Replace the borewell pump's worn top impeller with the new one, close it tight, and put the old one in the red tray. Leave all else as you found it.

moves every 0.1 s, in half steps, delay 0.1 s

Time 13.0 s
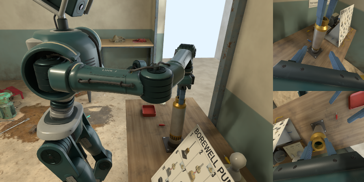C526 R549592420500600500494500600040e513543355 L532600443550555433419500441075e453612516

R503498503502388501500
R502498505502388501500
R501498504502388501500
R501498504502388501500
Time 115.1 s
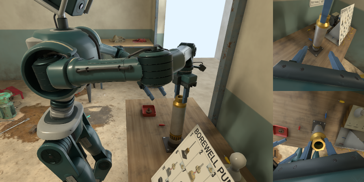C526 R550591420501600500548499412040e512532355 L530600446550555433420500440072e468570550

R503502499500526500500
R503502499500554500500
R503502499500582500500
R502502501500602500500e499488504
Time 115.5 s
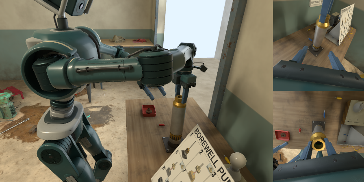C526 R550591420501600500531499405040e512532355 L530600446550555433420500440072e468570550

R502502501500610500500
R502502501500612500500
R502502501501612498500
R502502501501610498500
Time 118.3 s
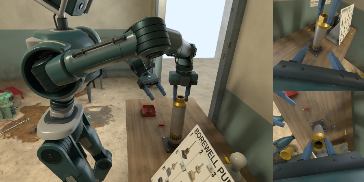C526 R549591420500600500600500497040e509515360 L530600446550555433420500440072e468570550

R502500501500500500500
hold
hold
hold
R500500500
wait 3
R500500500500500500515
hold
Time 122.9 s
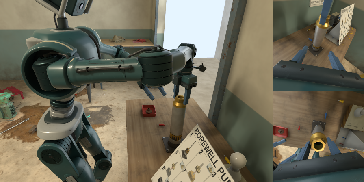C526 R550592420501600500547499412055e512532355 L530600446550555433420500440072e468570550

R500500500500500500460
R500500500500500500460
R501500498498500499490
R501500498498500499490
R501500498498500499490
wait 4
R501500498498528499500
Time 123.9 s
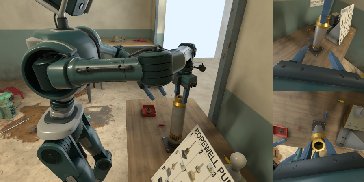C526 R550591420501600500547499412040e512532355 L530600446550555433420500440072e468570550

R501500498498556499500
R501500498500582500500
R500502500500600500500
R500502500500608500500e499486504
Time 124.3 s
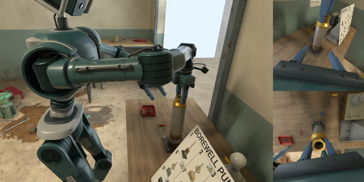C526 R550591420501600500514500401040e512532355 L530600446550555433420500440072e468570550

R500502500500610500500
R500502500500608500500
R502502501501608498500
R501502503501610498500
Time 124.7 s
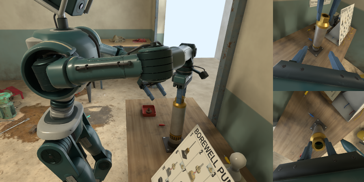C526 R550592419501600500440500420040e512529355 L530600446550555433420500440072e468570550

R501502503501610498500
R501502503501610498500
R503502503499610497500
R503502503499608497500e498486506
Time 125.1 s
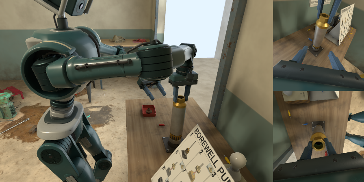C526 R549592419500600500401500487040e512528355 L530600446550555433420500440072e468570550

R503502503501608498500
R505502504501610498500
R506502502499610497500
R506502502499610497500e497482508
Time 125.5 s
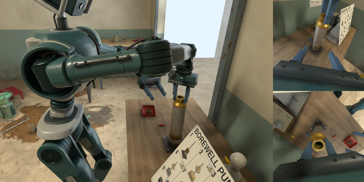C526 R549592419500600500428500569040e511525356 L530600446550555433420500440072e468570550

R506502502499610497500
R506502502499608497500
R506502500499608497500
R506502500499610497500
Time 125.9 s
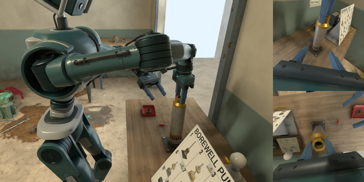C526 R549592420500600500488500599040e511523357 L530600446550555433420500440072e468570550

R506502500499610497500
R507502498497610497500
R507502498497610497500e495478513
R507502498497610497500
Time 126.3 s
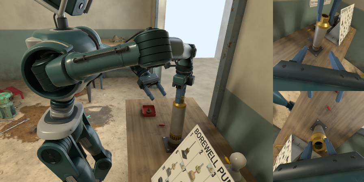C526 R549592420500600500570500571040e510519358 L530600446550555433420500440072e468570550

R505502498499606497500
R505502498498592499500
R505502498498572499500
R505502498498542499500
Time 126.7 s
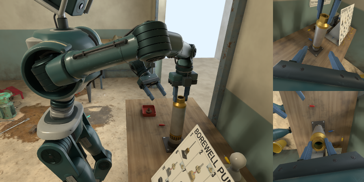C526 R549592420501600500599499515040e509517360 L530600446550555433420500440072e468570550

hold
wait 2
R502500501500500500500
hold
hold
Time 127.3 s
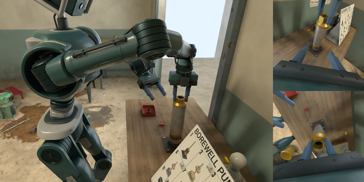C526 R549592420501600500600499496040e509516360 L530600446550555433420500440072e468570550

hold
R500500500500500500500
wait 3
R500500500500500500515
hold
hold
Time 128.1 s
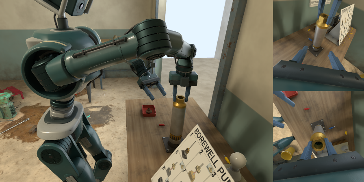C526 R549592420501600500600499495050e509516360 L530600446550555433420500440072e468570550

hold
R500500500500492500500
R503500499498468499500
R503502497498442499500
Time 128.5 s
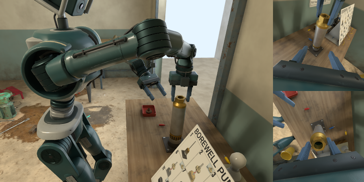C526 R549592420501600500600499497055e509516360 L530600446550555433420500440072e468570550

R503502497500418500500
R501500498500400500500
R500500500500392500500
R499500502499390502500
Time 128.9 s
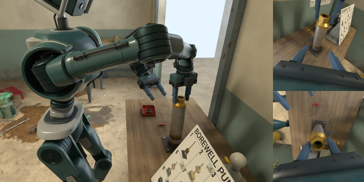C526 R550592420501600500587499550055e510519359 L530600446550555433420500440072e468570550

R500500500499390502500
R500500500500390500500
R500500500500390500500e501508496
R500500500500392500500
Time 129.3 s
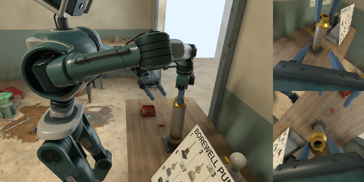C526 R550592420501600499515500599055e511523357 L530600446550555433420500440072e468570550

R500500500500390500500
R500502500500390500500
R500500500500390500500
R500500500499390502500
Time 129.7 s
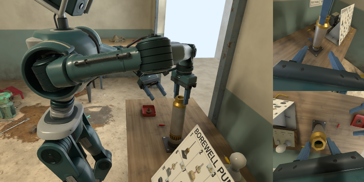C526 R550592420501600500448501586055e511525356 L530600446550555433420500440072e468570550

R500500500499390502500e502506501
R500500500500390500500
R500500500500390500500
R500500500500390500500
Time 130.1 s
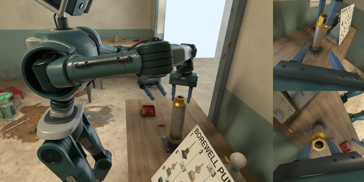C526 R550592420501600500403501523055e512527356 L530600446550555433420500440072e468570550

R500500500500390500500
R500500500500392500500
R500500500497392501500
R500500500497390501500e501504503
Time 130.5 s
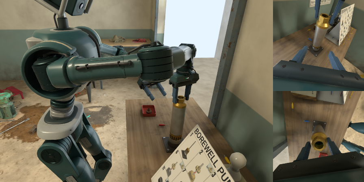C526 R550592420501600500415501447055e512530355 L530600446550555433420500440072e468570550

R500500500499390502500
R500500500500390500500
R500500500500390500500
R500500500499396502500
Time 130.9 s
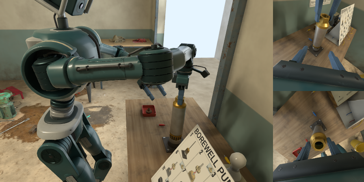C526 R550592420501600499488499401055e512532355 L530600446550555433420500440072e468570550

R500502500499410502500
R500500500500432500500
R500500500500462500500
hold
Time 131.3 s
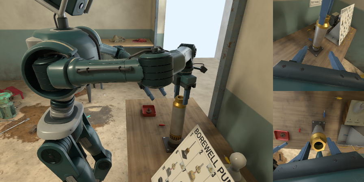C526 R550592420501600499542499409055e512533355 L530600446550555433420500440072e468570550

hold
R500500500500500500460
R500500500500500500460
R500500500500500500460
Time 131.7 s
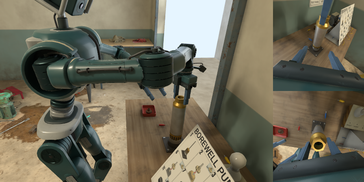C526 R550592420501600499547499412055e512533355 L530600446550555433420500440072e468570550

R500500500500500500460
R501500498500500500460e499492502
hold
hold
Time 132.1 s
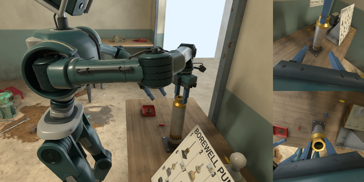C526 R550592420501600500547499412040e512532355 L530601446550555433420500440072e468570550

hold
R501500498498504499500
R501500498498526499500
R501500498498554499500
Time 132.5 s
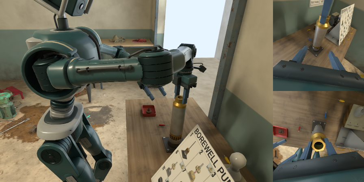C526 R550592420501600500545499411040e512532355 L530600446550555433420500440072e468570550

R501500498500582500500
R500500500501600498500
R500500500499608497500
R500500500499608497500
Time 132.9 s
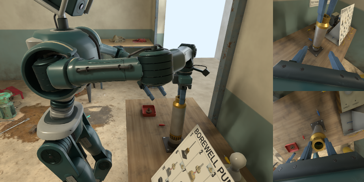C526 R550592420501600500485500401040e512532355 L530600446550555433420500440072e468570550

R500500500498608499500
R501500503500610500500e499486504
R501500503500610500500
R501500503501610498500
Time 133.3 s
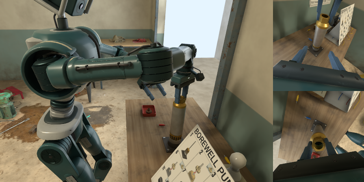C526 R550592419501600500419500442040e512530355 L530600446550555433420500440072e468570550

R501500503501608498500
R503500503501610498500
R503500503501610498500
R503500503499608497500e497482508
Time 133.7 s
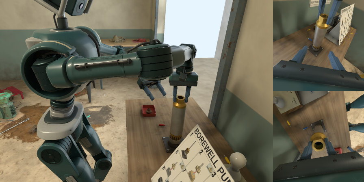C526 R549592419500600500404500526040e512528355 L530600446550555433420500440072e468570550

R505500504499610497500
R505500504499610497500
R506500502499610497500
R506500502499608497500
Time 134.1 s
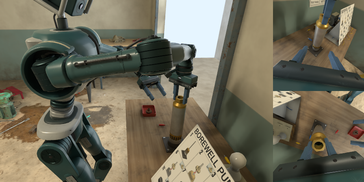C526 R549592419500600500451500587040e511525356 L530600446550555433420500440072e468570550

R506500502499610497500
R506500500499610497500
R506500500499610497500
R506500500499610497500e497478509
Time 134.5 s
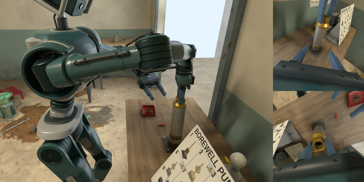C526 R549592420500600500518500598040e511524357 L530600446550555433420500440072e468570550

R507500498497610497500
R507500498497610497500
R507500498497610497500
R505500498499608497500
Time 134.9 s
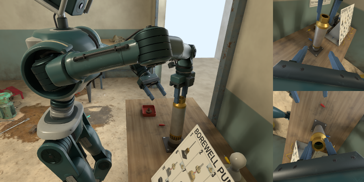C526 R549592420500600500583500556040e510520358 L530600446550555433420500440072e468570550

R505500498498592499500
R505500498498572499500
R506500496498542499500
hold
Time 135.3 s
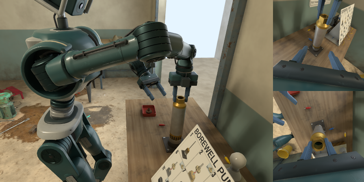C526 R549592420500600500600500499040e510518359 L530600446550555433420500440072e468570550

hold
hold
R500500500500500500500
hold
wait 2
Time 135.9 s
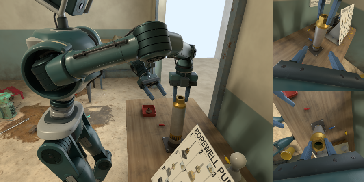C526 R549592420501600500600500496040e510517359 L530600446550555433420500440072e468570550

R501500498500500500515
hold
hold
hold
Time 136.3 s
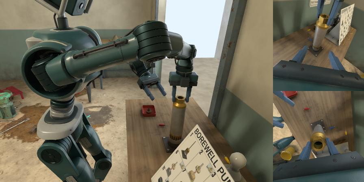C526 R549592420501600500600499496053e510517359 L530600446550555433420500440072e468570550

R502500501498488499500
R503500499498464499500
R503500499500438500500
R501500498500414500500
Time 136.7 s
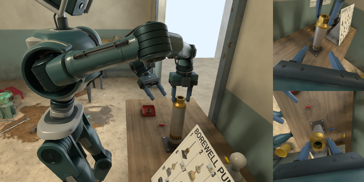C526 R550592420501600499599499513055e510518360 L530600446550555433420500440072e468570550

R501500498500398500500
R500502500499390502500
R500500500499390502500
R499500502500390500500
